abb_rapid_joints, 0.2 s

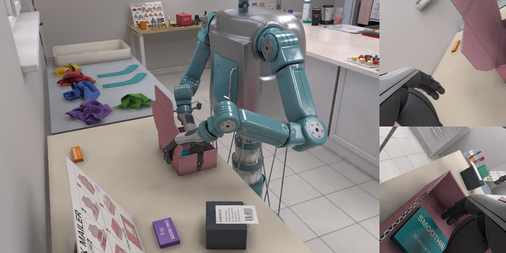R joints 24 15 -59 112 30 -69 -30, 319 53 44, 23 0 -97, 0 100 0, 87, tips 15 -4 124, 21 98 125, 4 97 126. L joints 5 41 9 115 68 -74 -28, 431 313 156, 11 -10 -99, -75 65 -15, 80, tips 15 0 125, 21 -95 125, 4 -94 126. Torso joints 358. Base. Camera 745 1155 718, -33 -83 -44, -92 39 -3
T_ROB_R: MoveAbsJ [23.8,14.8,-59.0,111.6,29.9,-68.7,-29.8], vmax, fine, tool0;
T_ROB_R: g_MoveTo 86.7;
T_ROB_R: Set_thumb [14.9,-4.2,124.3];
T_ROB_R: Set_index [21.3,97.6,125.4];
T_ROB_R: Set_middle [4.1,97.4,125.6];
T_ROB_L: MoveAbsJ [5.2,41.2,9.2,115.5,67.7,-74.3,-27.9], vmax, fine, tool0;
T_ROB_L: g_MoveTo 80.0;
T_ROB_L: Set_thumb [14.7,0.5,124.8];
T_ROB_L: Set_index [20.9,-94.6,125.3];
T_ROB_L: Set_middle [3.8,-94.4,125.6];
Set_torso [357.5];
Set_base [0.0,0.0,0.0];

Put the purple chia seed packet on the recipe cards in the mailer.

T_ROB_R: MoveAbsJ [26.9,14.6,-56.7,120.1,32.2,-78.3,-25.3], vmax, fine, tool0;
T_ROB_R: g_MoveTo 81.1;
T_ROB_R: Set_thumb [14.9,1.1,124.8];
T_ROB_R: Set_index [21.3,94.4,126.4];
T_ROB_R: Set_middle [4.1,96.5,125.6];
T_ROB_L: MoveAbsJ [9.1,39.9,8.0,108.7,60.7,-73.1,-23.1], vmax, fine, tool0;
T_ROB_L: g_MoveTo 81.6;
T_ROB_L: Set_thumb [14.8,1.4,124.8];
T_ROB_L: Set_index [20.9,-95.6,125.3];
T_ROB_L: Set_middle [3.8,-95.5,125.5];
